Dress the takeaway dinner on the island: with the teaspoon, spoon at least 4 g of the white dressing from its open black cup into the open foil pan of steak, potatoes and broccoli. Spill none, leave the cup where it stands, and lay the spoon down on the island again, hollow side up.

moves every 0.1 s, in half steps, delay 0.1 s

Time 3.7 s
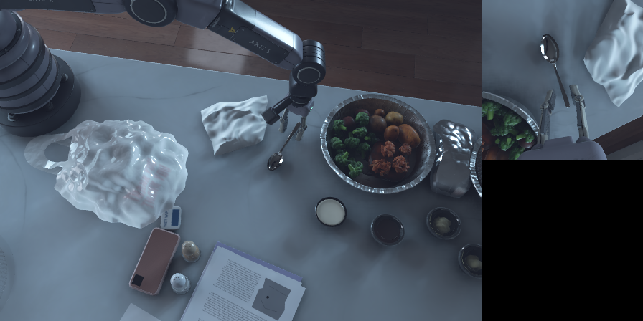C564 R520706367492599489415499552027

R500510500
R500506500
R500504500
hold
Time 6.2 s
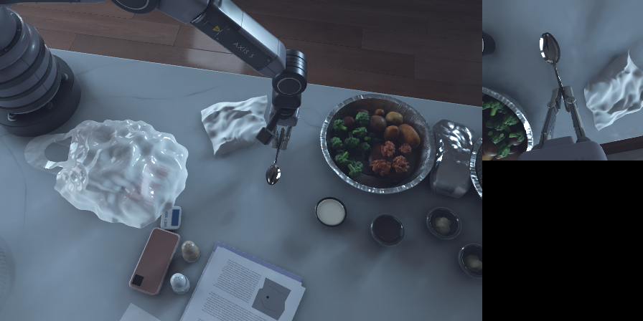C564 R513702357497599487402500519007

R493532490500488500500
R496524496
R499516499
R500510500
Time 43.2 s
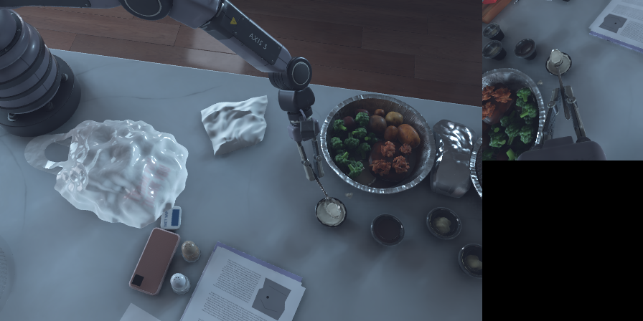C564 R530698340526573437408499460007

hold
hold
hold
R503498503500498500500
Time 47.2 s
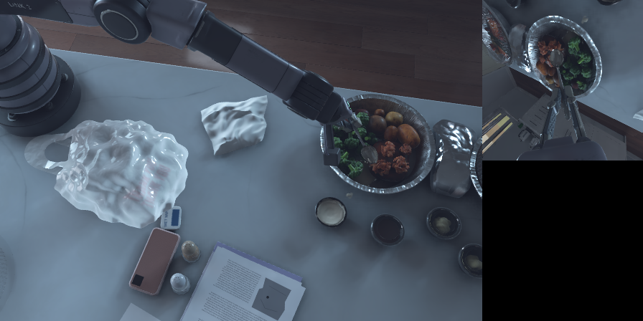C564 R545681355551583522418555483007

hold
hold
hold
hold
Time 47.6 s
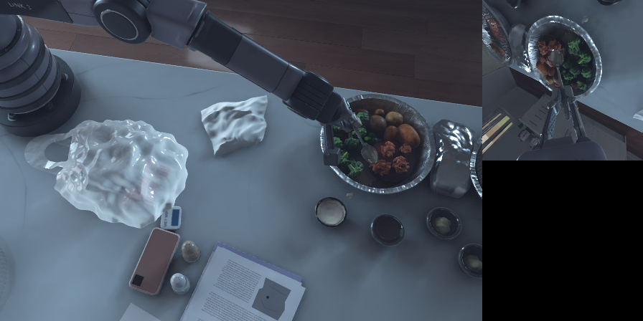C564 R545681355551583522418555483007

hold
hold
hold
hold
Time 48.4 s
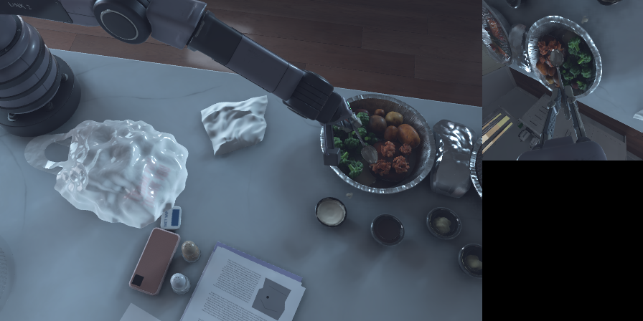C564 R545681355551583522418555483007

R500500500496498501500
R497502500489496503500
R494506500479492507500
R494508500470488510500
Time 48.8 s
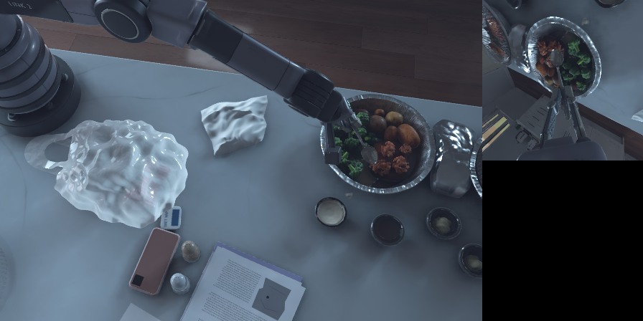C564 R545681355550584520418553480007

R492508500465486510500
R489510497460488512500
R483512489459492513500
R476520479460498512500
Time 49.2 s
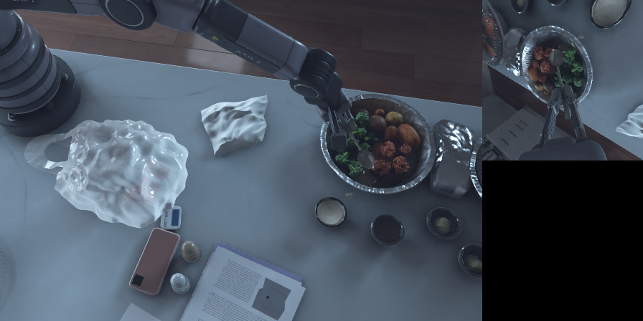C564 R543683355541591502416539461007

R463526466463508509500
R454532455465514504500
R450532451467516502500
R449534449469518503500
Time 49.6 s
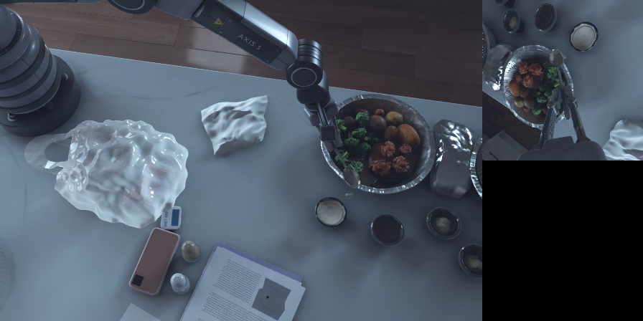C564 R536688348534591476412521457007

R447534448467520504500
R447536448467522504500
R450540448469522506500
R453544451470520507500
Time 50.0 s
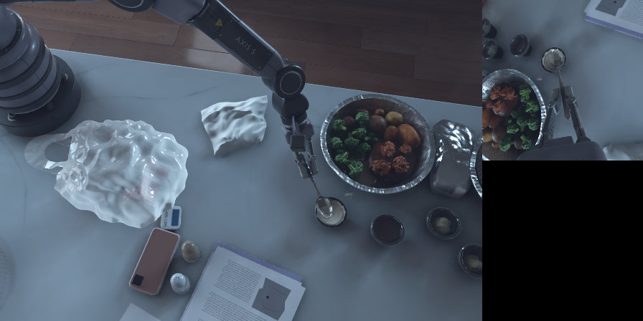C564 R525696338526583452406510466007

R462544462476516507500
R473540473483512506500
R486530486492508503500
R494522494
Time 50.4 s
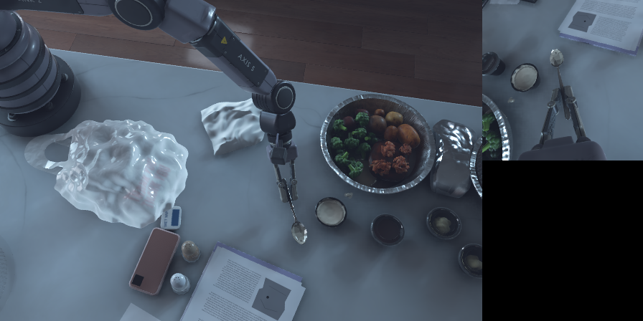C564 R516705330515575435403500476007

R499514499
R501508499
hold
hold
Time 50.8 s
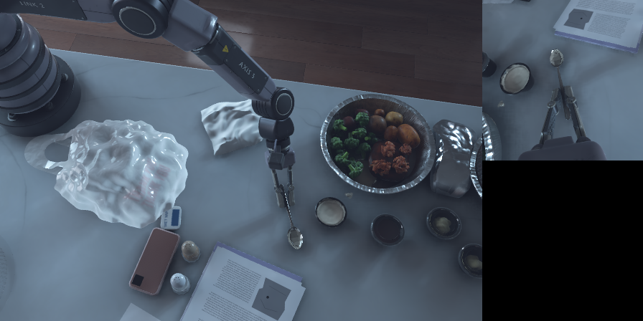C564 R516708329514574434402499478007

hold
hold
R500500500500500500517
hold
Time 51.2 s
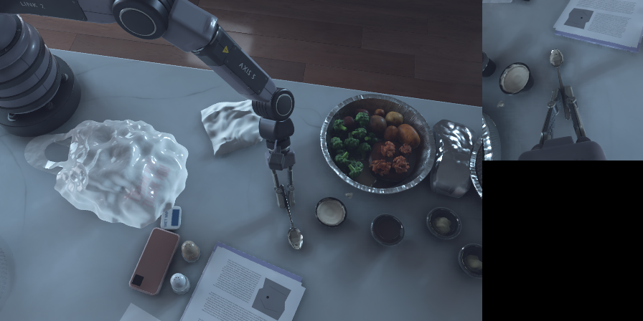C564 R516708329514574434402499478007

hold
hold
hold
hold
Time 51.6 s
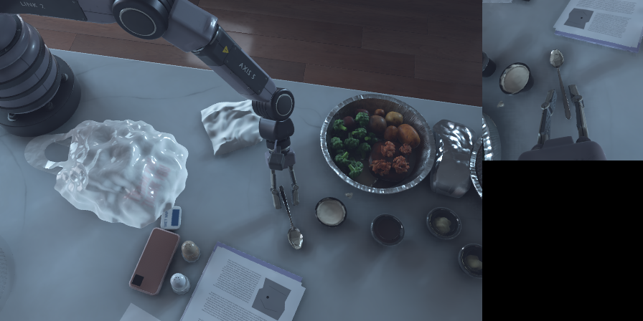C564 R516708329514574434402499478024

hold
R500494500
R499488501500500500510
R496474501
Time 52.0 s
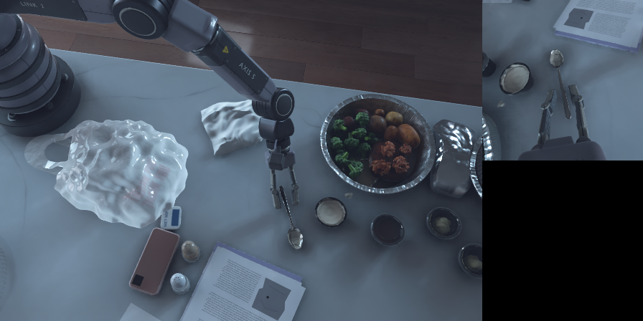C564 R516708329514574434402499478024

R492460503499500499540
R484444507500500500540
R477434511500500500533
R475430511
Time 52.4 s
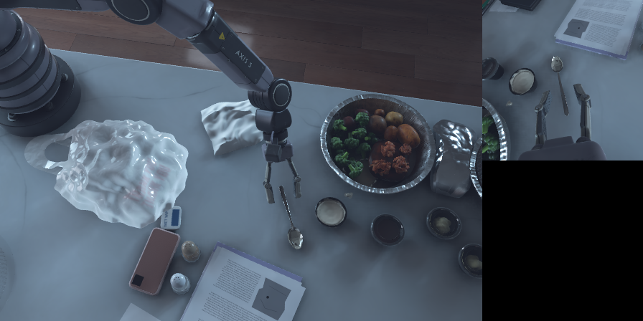C564 R514700330514574434402499478045

R473434510
R479450510
R486470506
R494486503
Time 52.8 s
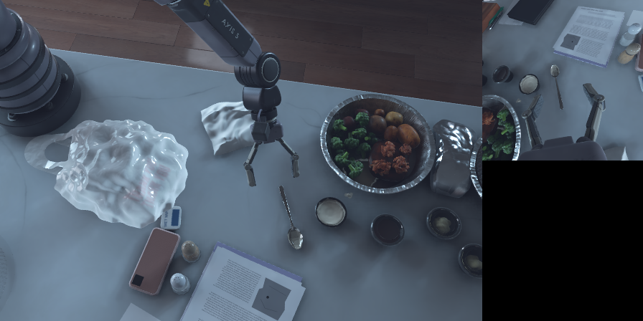C564 R509686332515574434402500478070

hold
R500498500
hold
R500500500
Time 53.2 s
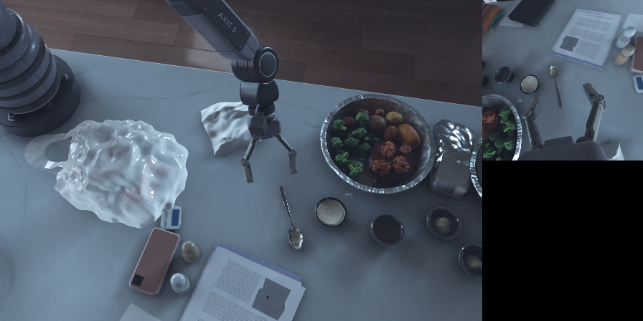C564 R508685333514574434402499478070

hold
hold
hold
hold
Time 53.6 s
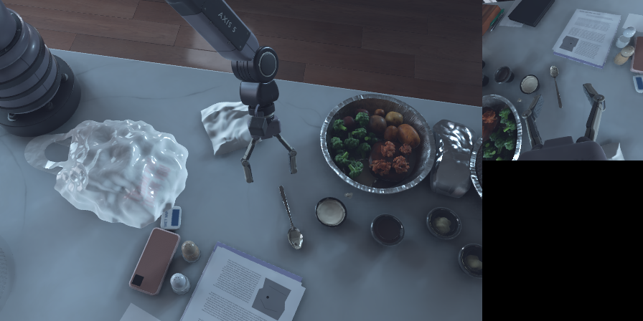C564 R508685333514574434402499478070

hold
hold
hold
hold
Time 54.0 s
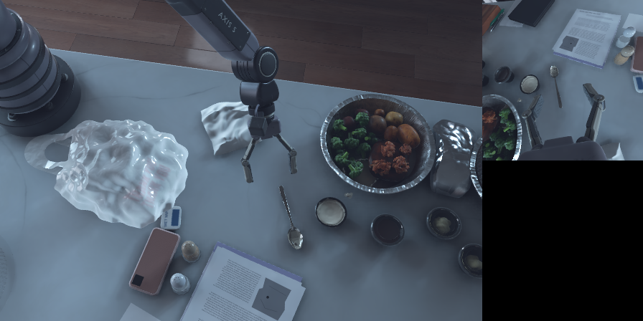C564 R508685333514574434402499478070

hold
hold
hold
hold
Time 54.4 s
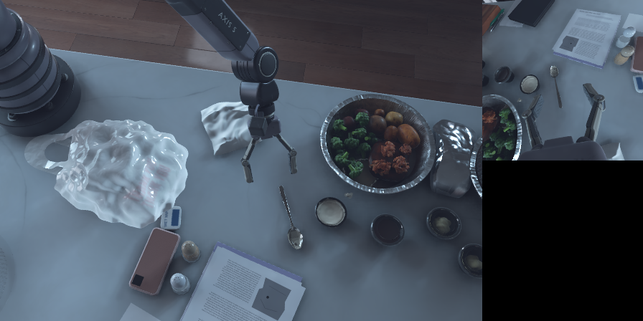C564 R508685333514574434402499478070

hold
hold
hold
hold
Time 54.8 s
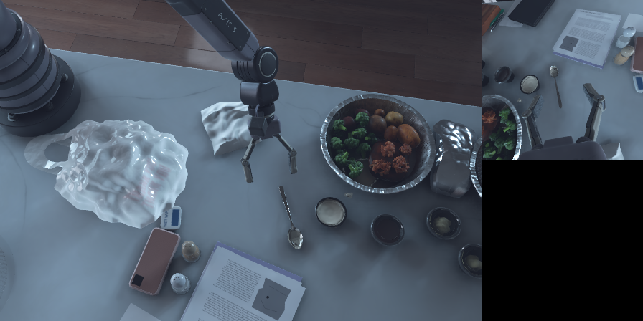C564 R508685333514574434402499478070

done
